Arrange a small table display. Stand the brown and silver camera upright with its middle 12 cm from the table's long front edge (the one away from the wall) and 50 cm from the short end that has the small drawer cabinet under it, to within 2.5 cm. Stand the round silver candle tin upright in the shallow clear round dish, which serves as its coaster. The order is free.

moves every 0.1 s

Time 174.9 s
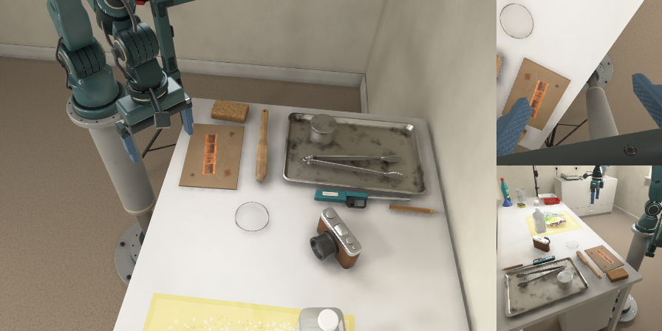C551 R456644382500600500420500439110

R500500500500500500460
R508504499500500500460
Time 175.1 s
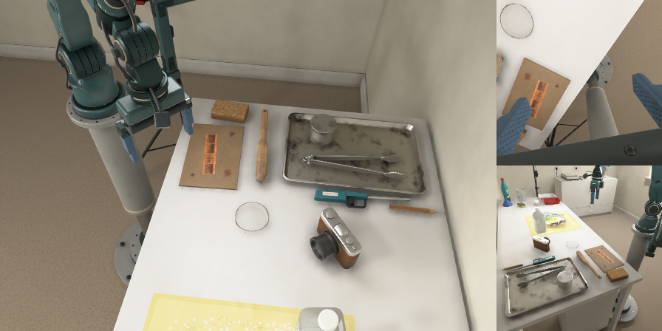C551 R456644382500600500420500439110

R520509498499501500460
R534515496498501499500
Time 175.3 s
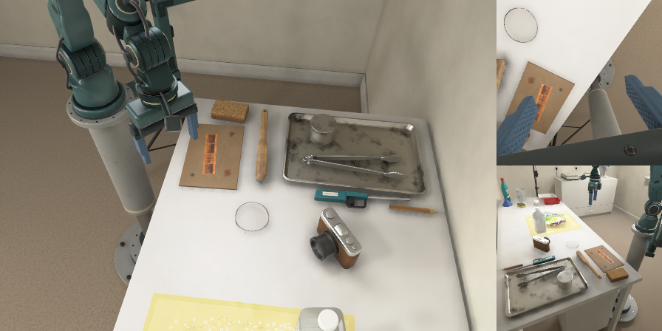C551 R461646381500600499420499440085

R544519495498502498470
R549521494497502498500
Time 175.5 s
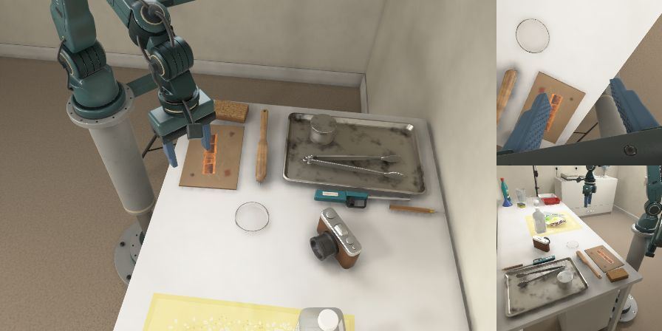C551 R471651380501600498419499441066

R551522494497502497500
R550522494497503497500
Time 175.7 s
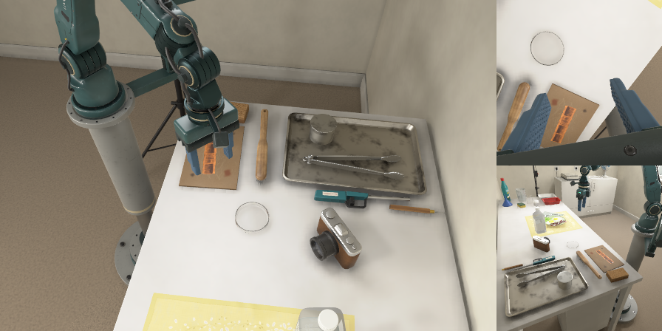C551 R482656379503600495418500443066

R550522493496503497500
R550522493496503497500
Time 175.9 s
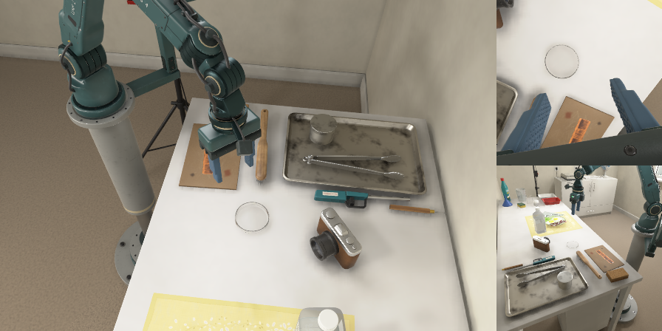C551 R490659377504600493417499444066

R551522494497502498500
R551522494496502498500
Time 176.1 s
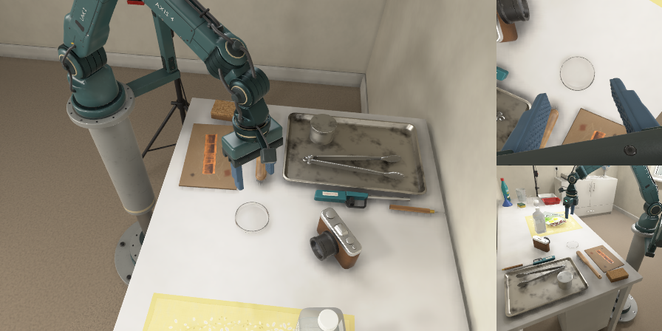C551 R501664376505599491416499446066

R551522494496503497500
R550521493496503497500
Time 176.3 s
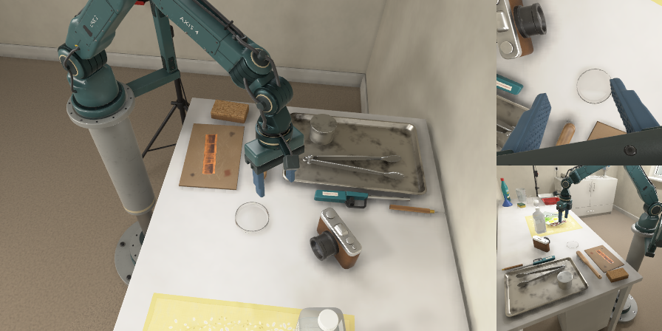C551 R515670374507599487415499448066

R550522493497502497500
R550523494497502497500
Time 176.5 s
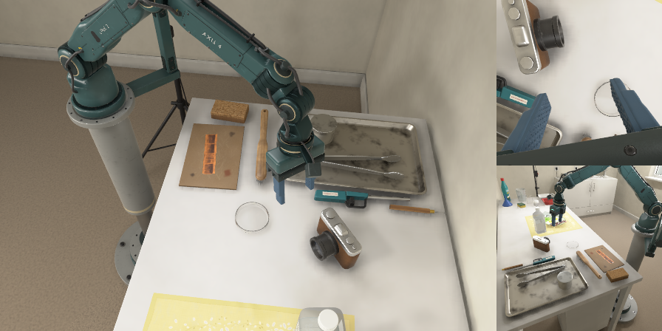C551 R523674373508599485414499449066

R549523494496503497500
R544524494496503498500
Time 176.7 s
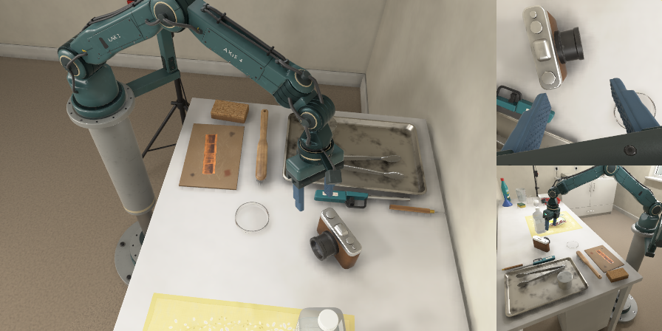C551 R536680372509598482413499451066

R538524495497502498500
R531522496497501498500
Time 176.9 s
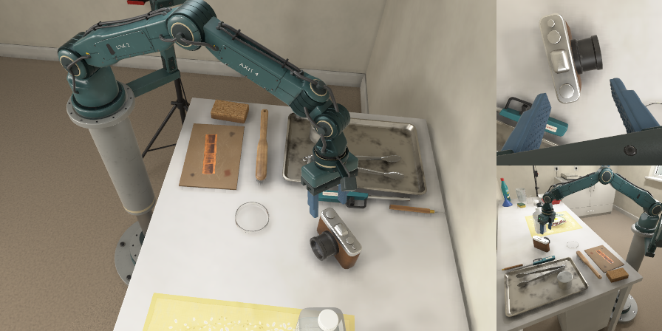C551 R544685371510597480412499453066

R524519497498501498500
R515513497
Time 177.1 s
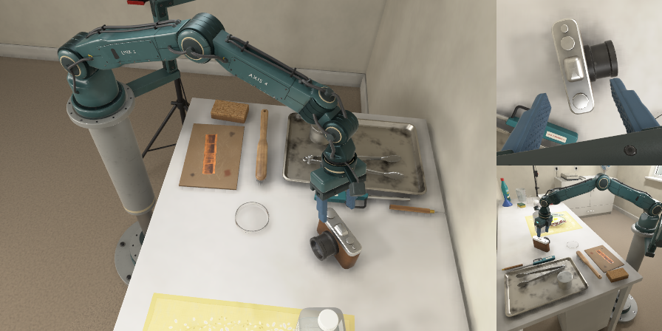C551 R548689370511597479412500453066

R506506498
R501501500
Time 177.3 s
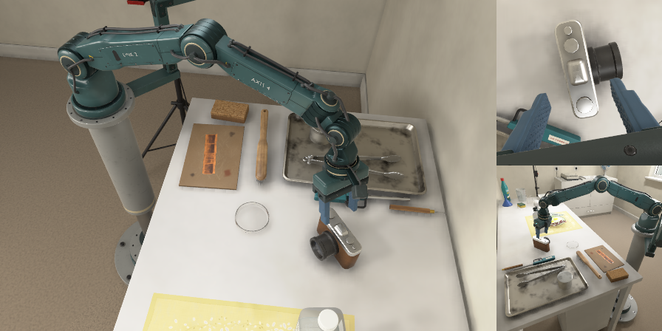C551 R549690370511597479412500453066

hold
hold
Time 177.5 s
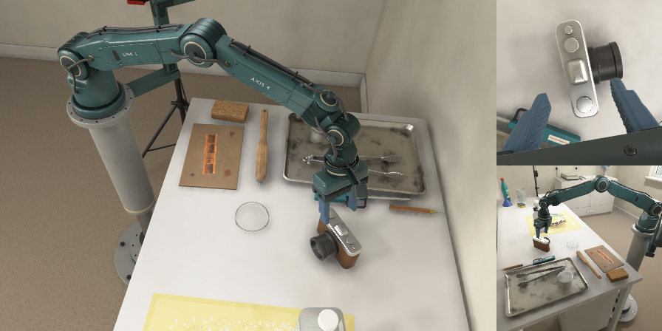C551 R549690370511597479412500453066

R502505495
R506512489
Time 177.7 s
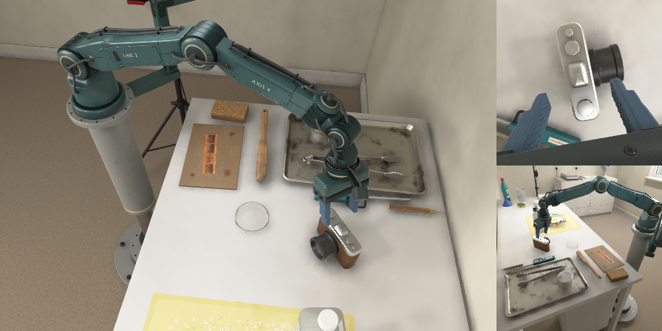C551 R550690369511597478412500453066

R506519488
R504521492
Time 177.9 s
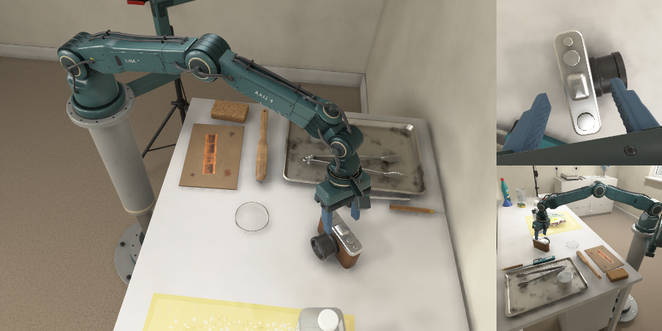C551 R551695366511597479412500453066

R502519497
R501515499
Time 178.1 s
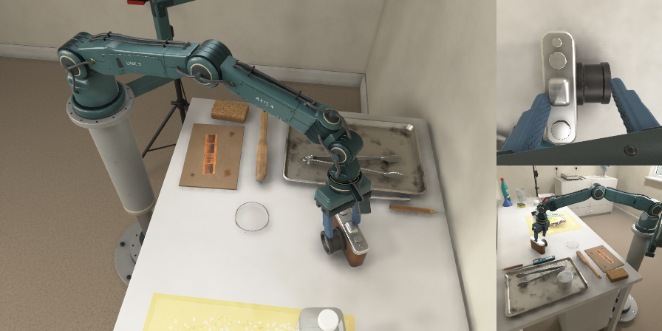C551 R552697366512597478412501453066

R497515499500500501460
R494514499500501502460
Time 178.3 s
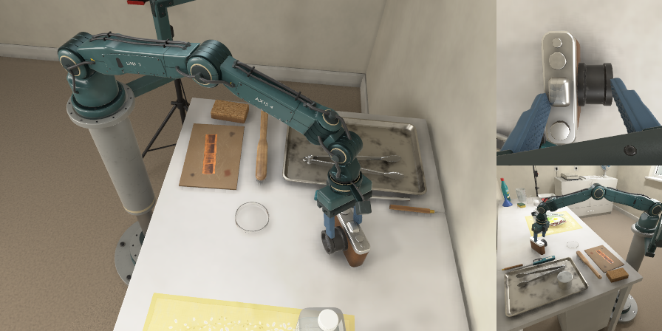C551 R553698366515597479412503452063

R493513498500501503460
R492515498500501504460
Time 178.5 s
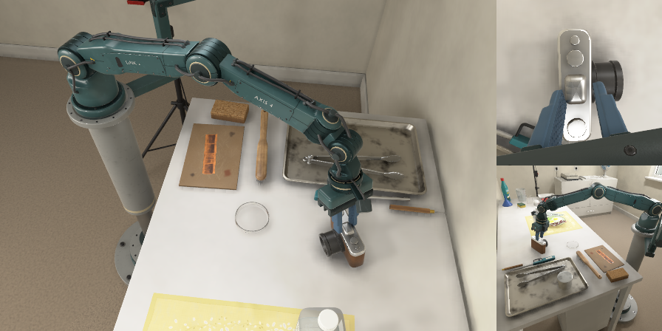C551 R553697366515597479412504453027

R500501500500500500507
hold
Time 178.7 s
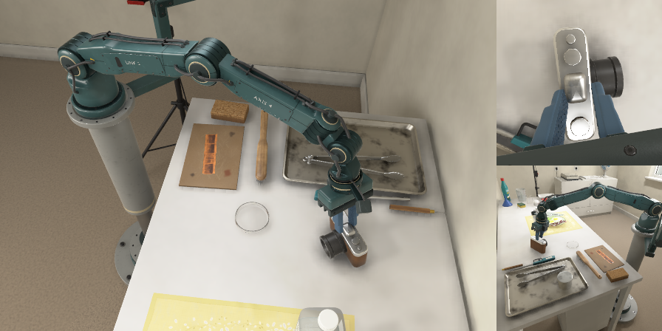C551 R554697367516597480412505452027

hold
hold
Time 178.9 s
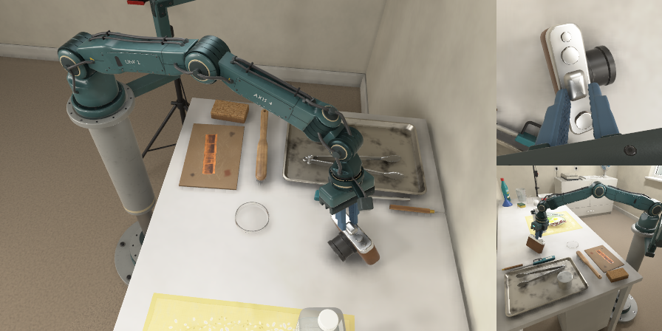C551 R555695367518596479413505452032

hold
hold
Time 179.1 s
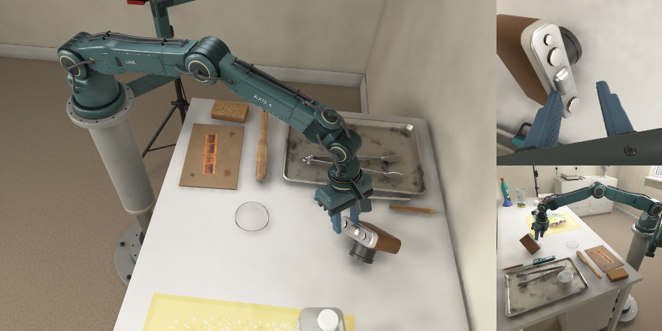C551 R554696367516596479412505452038

hold
hold
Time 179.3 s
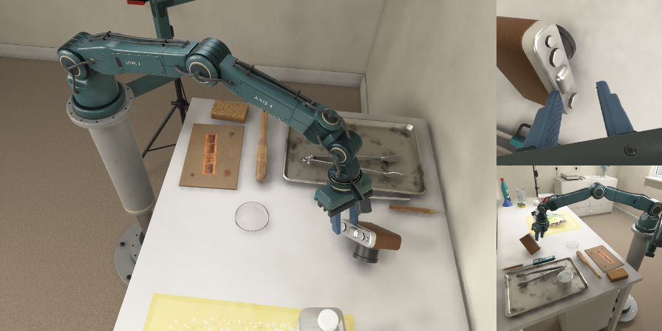C551 R554697367516597479412504452038

R498495500
R495491500500500500503
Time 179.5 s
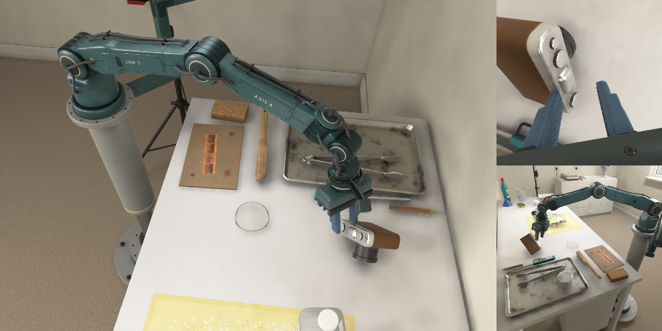C551 R553696367515597479412504452038

R492486499
R489485498500500500537
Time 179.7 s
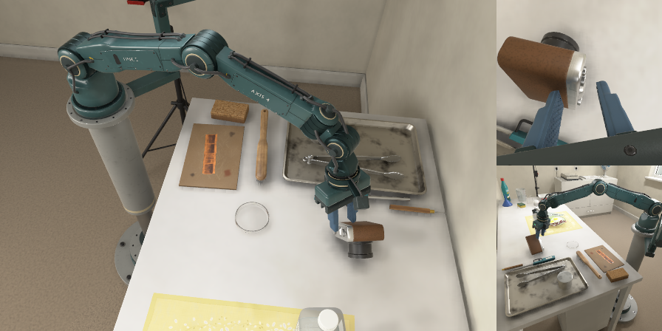C551 R551693366516596479412504452038

R484484496
R480485495
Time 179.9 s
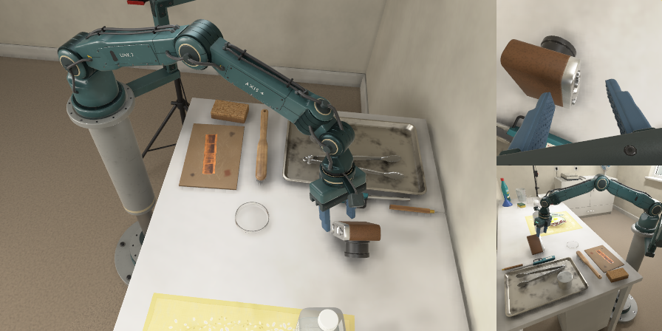C551 R547690366516596479412504452067

R481486495
R483489495
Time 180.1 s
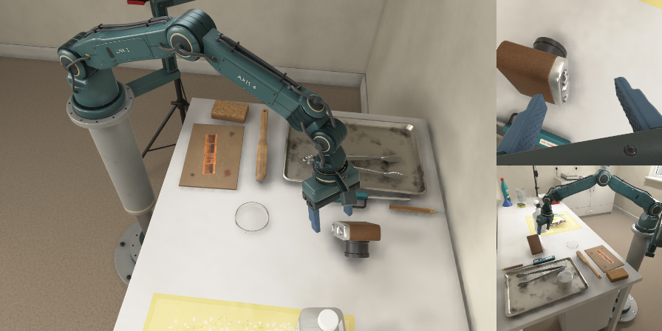C551 R543687364516596479412504452075

R490494498
hold
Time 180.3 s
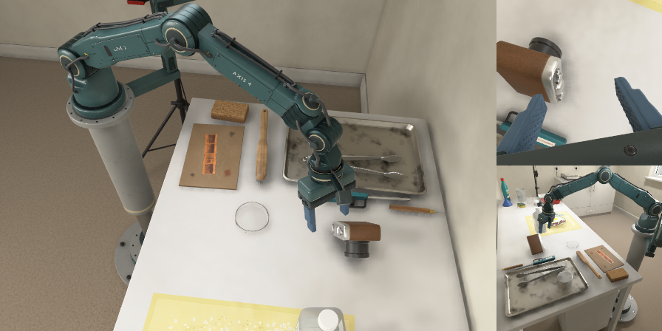C551 R542686364516596479412504452075

R500500500
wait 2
R499502498500498499500
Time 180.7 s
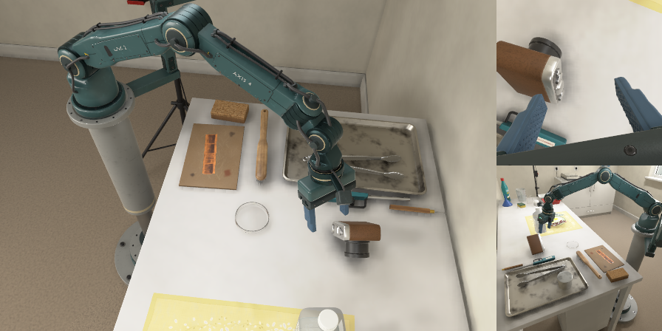C551 R542686364516596479412504452075

R498503497501496496500
R498503497501494492500
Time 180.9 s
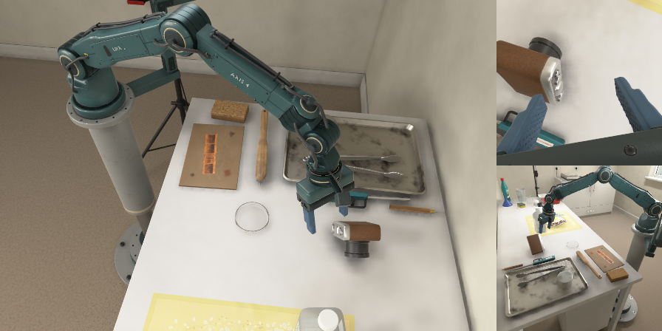C551 R541686363519596480414506450075

R500503497501491488500
R500503497502489486500
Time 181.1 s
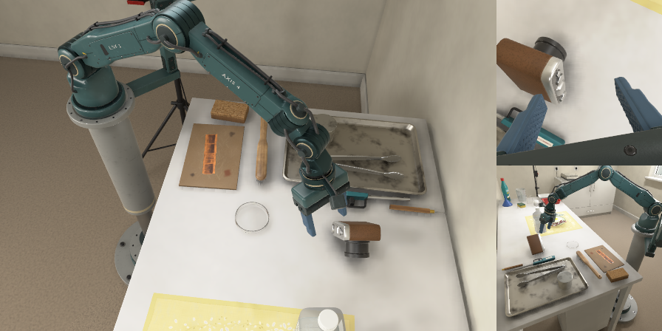C551 R541687363528594482418514444075

R499504497502488485500
R499504497502488485500
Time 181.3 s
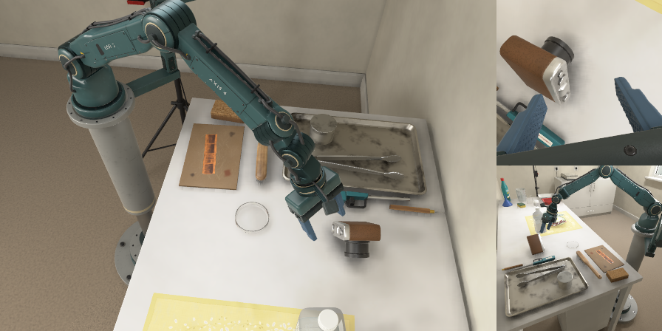C551 R541688362537592485423521440075

R499504497502489486500
R500504497501489485500
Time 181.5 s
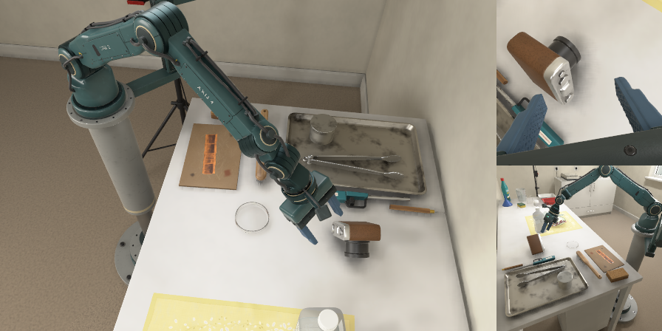C551 R541689361550586491434531432075

R500505498501488485500
R500504499502488486500
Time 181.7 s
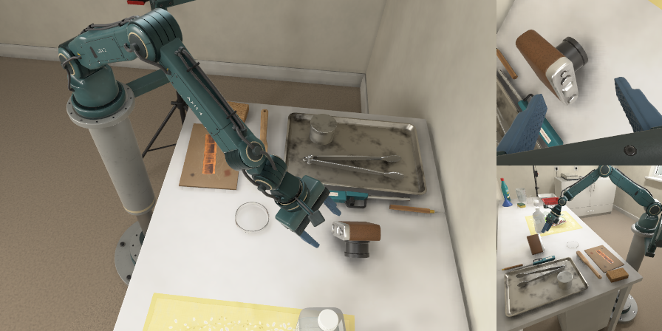C551 R541690361560580496444539427075

R501503499502488486500
R501503499502488485500
